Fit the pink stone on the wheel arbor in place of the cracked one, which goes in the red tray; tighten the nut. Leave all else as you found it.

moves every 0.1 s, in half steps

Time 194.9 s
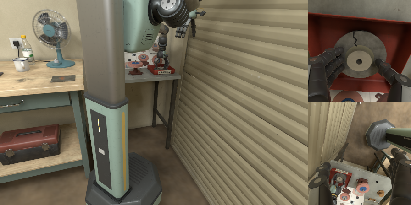C527 R551528526500600500431500427126t500425645i523574647m500574647r477574647e581437459 L523609630502600501407502464067t500543645i523459647m500459647r477459647e462504596

Lt500496500i500504500m500503500r500503500
Lt500493500i500507500m500507500r500507500
Lt500489500i500510500m500510500r500510500
Lt500488500i500512500m500511500r500511500
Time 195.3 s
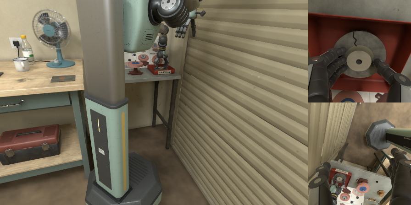C527 R551528526500600500431500427126t500425645i523574647m500574647r477574647e581437459 L523609630501600501407502464058t500540645i523464647m500464647r477465647e462504596

Lt500488500i500506500m500502500r500505500
Lt500495500i500505500m500498500r500505500
Lt500498499i500501499m500502499r500501499
Lt500495498i500502499m500507499r500503499
Lt500489498i500504499m500508499r500504499
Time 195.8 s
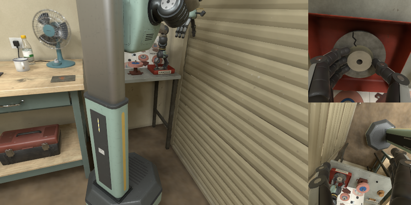C527 R551528527500600500431500427126t500425645i523574647m500574647r477574647e581437459 L523609630501600501407501464052t500535645i523472646m500466647r477472646e463504596

Lt500488497r500504499
Lt500488498i500503500m500507499
Li500503500m500508499r500503500
Lm500509499
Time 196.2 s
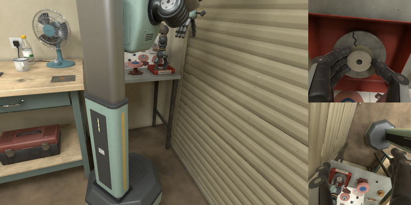C527 R551528526500600500431500427126t500425645i523574647m500574647r477574647e581437459 L523609630502600501407502464050t500533644i523475646m500466647r477474646e462504596

hold
hold
L499482498
L494462496
L476446488e464458519
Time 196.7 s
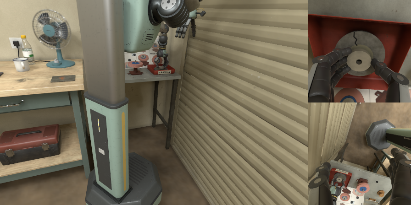C527 R551528527500600500431500427126t500425645i523574647m500574647r477574647e581437459 L523606630502600501407502464050t500533645i523475646m500466647r477474646e461502597

L452438478e440448526
L432440469e418450531
L419446464
L413454462
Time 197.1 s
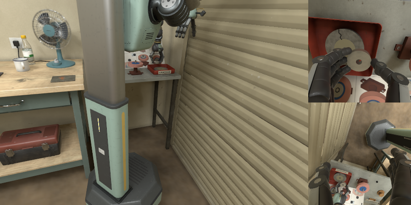C527 R551528527500600500431500427126t500425645i523574647m500574647r477574647e581436460 L510593624502600502407503464050t500533645i523475646m500466647r477474646e443491604

L410460459r500504498
L410462459
L412466458e414478500
L407470457e412480495
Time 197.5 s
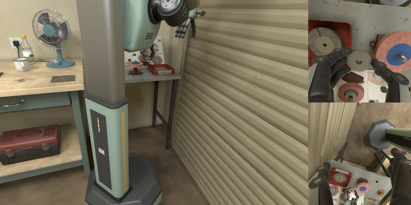C527 R551528527500600500431500427126t500425645i523574647m500574647r477574647e581436460 L490586615502600502407503464050t500533645i523475646m500466647r477474646e421485606

L407474456e410488491
L417482460e420496489
L426494465e428502488
L450506477498500501500e458510491
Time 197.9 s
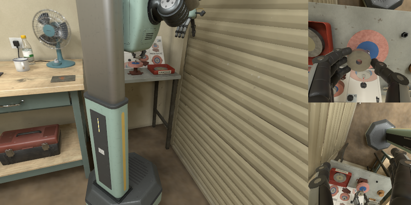C527 R550528527500600500431500427126t500425645i523574647m500574647r477574647e581436460 L473582608502600502407503464050t500533645i523475646m500466647r477474646e401484603

L473512487e483506496
L491508493e496502500
hold
hold
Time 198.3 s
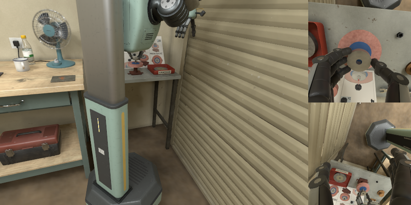C527 R551528527500600500431500427126t500425645i523574647m500574647r477574647e581436460 L468584606502600501407502464050t500533645i523475646m500466647r477474646e398485602

L499498498
hold
L499502498
L501506497
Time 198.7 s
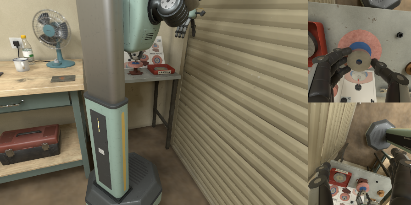C527 R551528527500600500431500427126t500425645i523574647m500574647r477574647e581436460 L468585606502600501407502464050t500533645i523475646m500466647r477474646e399485603

L501508497
L499508498
L499508496
L499508496
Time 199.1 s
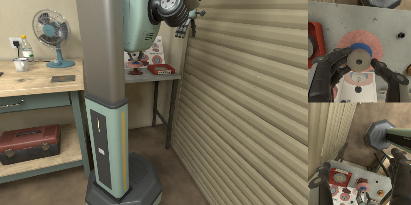C527 R551528527500600500431500427126t500425645i523574647m500574647r477574647e581436460 L468587606502600501407502464050t500533645i523475646m500466647r477474646e399487603

L499508498
L499508498
L499508498
L499506498i500503499r500504500
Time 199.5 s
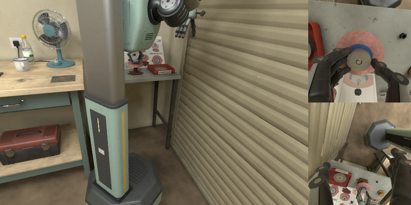C527 R551528527500600500431500427126t500425645i523574647m500574647r477574647e581436460 L468589606502600501407502464050t500533645i523475646m500466647r477474646e400488603

L499506498
L499508496
L499508496
L499506498
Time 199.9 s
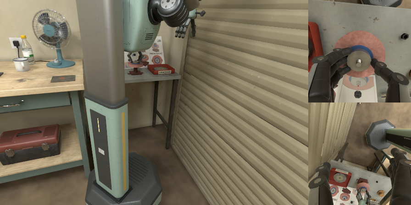C527 R551528527500600500431500427126t500425645i523574647m500574647r477574647e581436460 L468592606502600501407502464050t500533645i523475646m500466647r477474646e400489603

L499504498
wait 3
L499498498
hold
hold
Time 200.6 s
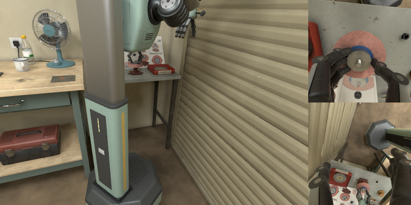C527 R551528527500600500431500427126t500425645i523574647m500574647r477574647e581436460 L468592606502600501407502464050t500533645i523475646m500466647r477474646e400489603

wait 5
Lt500493499m500507499r500503499
L499500498t500498500i500501500m500502500r500501500
Lt500501500i500499500m500499500r500499500
hold
Lt500501500i500499500m500499500r500499500
Lt500501500i500498500m500499500r500499500
Lt500504500i500496500m500496500r500496500
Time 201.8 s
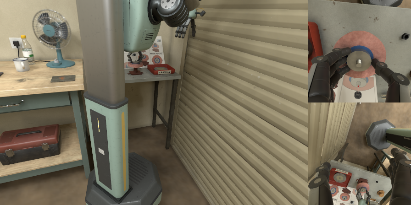C527 R551528527500600500431500427126t500425645i523574647m500574647r477574647e581436460 L468592606502600501407502464053t500534645i523473646m500464647r477473646e400489603

Lt500508500i500490500m500492500r500490500
Lt500510500i500489500m500491499r500489500
Lt500510500m500492499
Lt500508500m500496500
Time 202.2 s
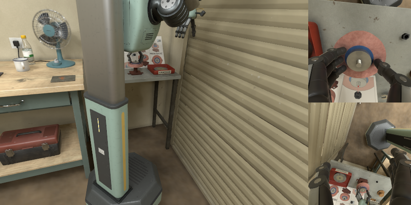C527 R551528527500600500431500427126t500425645i523574647m500574647r477574647e581436460 L468592606502600501407502464066t500541645i523464646m500457646r477463646e400489603

Lt500506500m500502500
Lm500504500
Lt500500501m500502500
Lt500495500m500503500
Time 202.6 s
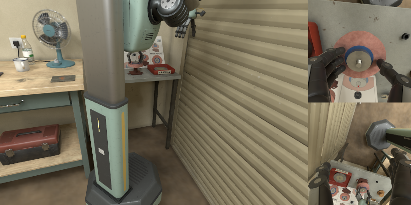C527 R551528527500600500431500427126t500425645i523574647m500574647r477574647e581436460 L468592606502600501407502464072t500547645i523462646m500458646r477461646e400489603

Lt500494500i500502500r500502500
Lt500487499i500505500m500506500r500506500
Lt500481497i500508499m500509499r500509499
L501494497t500499500i500497500m500501500r500498500
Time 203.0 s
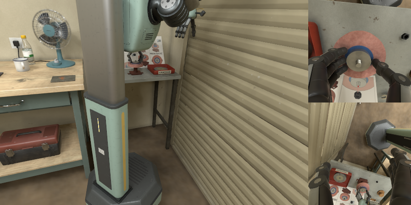C527 R551528527500600500431500427126t500425645i523574647m500574647r477574647e581436460 L468592606502600501407502464052t500534644i523467646m500464646r477467646e400489603

L501474497i500495501m500497501
L496454495t500502501i500502501m500500501r500502501
L483450485500496500500t500500501i500508500m500500501r500508500
L469458471500492500500t500500501i500512500m500500499r500512500
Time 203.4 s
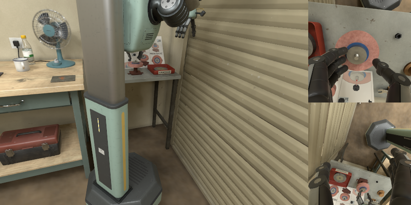C527 R551528527500600500431500427126t500425645i523574647m500574647r477574647e581436460 L466584604502600501407502462058t500537645i523468647m500462647r477469647e397486602

L449476454498488501500t500499500i500499500m500501500r500500499
L432496443499482503500t500487498i500503499m500508499r500503499
L426518439499478503500t500498500i500502500m500502500r500502500e441516476
L426536439498478501500t500497500i500505500m500503500r500504501e439520473
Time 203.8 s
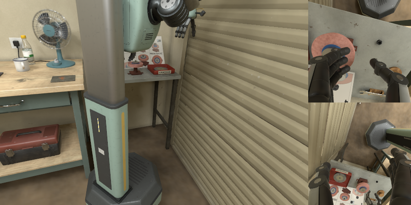C527 R550528527500600500431500427126t500425645i523574647m500574647r477574647e581436460 L451585592501600501414501450049t500532645i523472646m500466646r477473646e384488597

L431550441498478501500t500497500i500504500m500505500r500504500e448532473
L438562447499478503500t500495500i500504500m500508500r500504500
L451570457501480502500m500505500
L467568470501486502500t500495500m500505500
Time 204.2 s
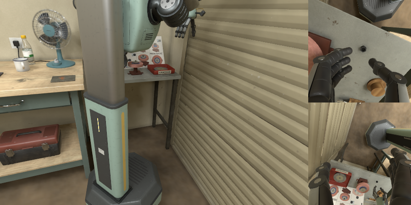C527 R550528527500600500431500427126t500425645i523574647m500574647r477574647e581436460 L439599582500600500423500437039t500528645i523476646m500472646r477477646e374496592

L480554482500492500500t500498500i500500501m500502500
L493534492t500490497i500505499m500506499r500505499e497520497
L498516494t500499500i500501500m500501500r500500501e499514498
Lt500498500i500502500m500501500r500501500e502506499
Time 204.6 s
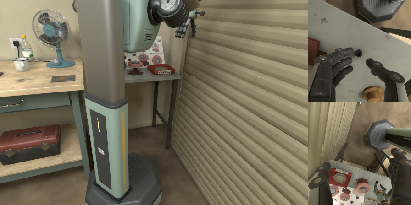C527 R551528527500600500431500427126t500425645i523574647m500574647r477574647e581437460 L437606581500600500424500435030t500523644i523478646m500476646r477478647e373500591

Lt500502501i500498500m500501500r500498500
Lt500501501i500499500m500501500r500499500
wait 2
L502498499
hold
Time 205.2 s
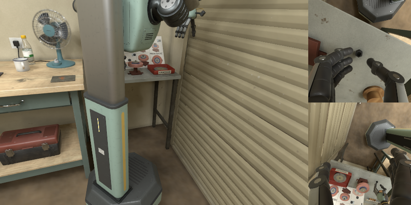C527 R551528527500600500431500427126t500425645i523574647m500574647r477574647e581436460 L437606581500600500424500435031t500525645i523477646m500477646r477477647e373500591

hold
L501500497
L501508497500504500500
L499520498501510502500
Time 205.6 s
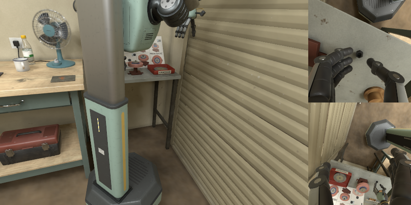C527 R551528527500600500431500427126t500425645i523574647m500574647r477574647e581436460 L438607581500600500423500437031t500525645i523477646m500477646r477477647e373500592

L499526498501512502500
L501526497500512500500
L502522499
L499518498
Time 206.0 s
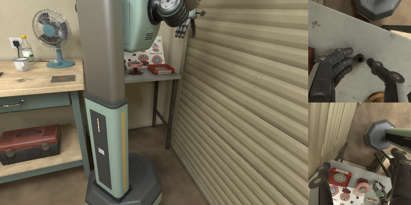C527 R551528527500600500431500427126t500425645i523574647m500574647r477574647e581436460 L438613581500600500419500442031t500525645i523477646m500477646r477477647e376503593

L499514496e499514498
L499512496e499518496
hold
L499502498
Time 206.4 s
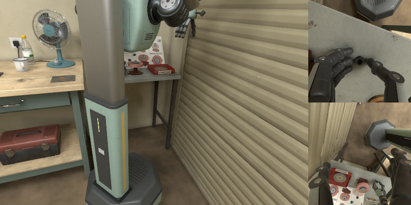C527 R550528527500600500431500427126t500425645i523574647m500574647r477574647e581436460 L438615581500600500419500442030t500525645i523478646m500477646r477478646e375505593

Lt500497500i500502500m500502500r500503500
Lt500495500i500504500m500504500r500505500
hold
Lt500495500i500504500m500504500r500505500
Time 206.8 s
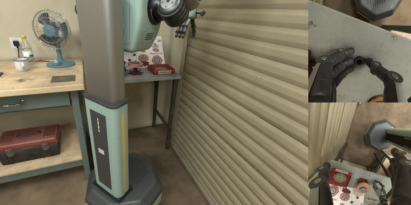C527 R551528527500600500431500427126t500425645i523574647m500574647r477574647e581436460 L438615581500600500419500442024t500522645i523481646m500480646r477482646e375505593

Lt500495500i500504500m500504500r500505500
Lt500495500m500504500
Lt500495500i500504500m500504500r500505500
Lt500495500i500504501m500504501
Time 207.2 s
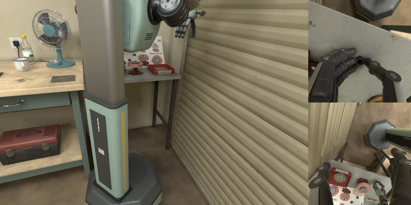C527 R551528527500600500431500427126t500425645i523574647m500574647r477574647e581436460 L438615580499600500419499442018t500519645i523484646m500484646r477486646e375505593

Lt500499499m500499500r500505500
Li500504500m500499500r500505500
Lt500500499i500505500r500505500
L499502498i500505500r500505500
